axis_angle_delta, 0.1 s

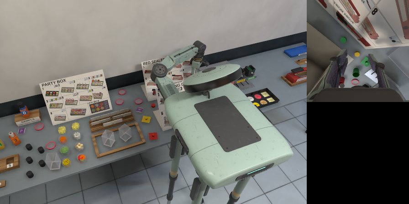R 680 -279 946, -1 -2 -100, 69 -73 1, 58. Base. Camera -504 507 2107, 65 -25 -72, -36 -93 0

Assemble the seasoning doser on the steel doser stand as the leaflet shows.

position: -2.0 4.6 -1.3; rotation: 0.36 -0.23 0.90 1.7
base: 0.0 0.0 0.0
